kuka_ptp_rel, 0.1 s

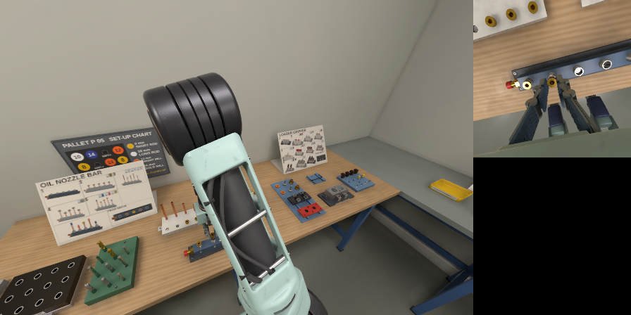R joints -30 26 -24 129 21 29 -11, 395 57 101, 0 0 -100, 0 -100 0, 19. Torso joints 404. Base. Camera 2 102 740, 77 -31 -55, -37 -93 0

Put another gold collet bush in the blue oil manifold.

GRIP(0.1)
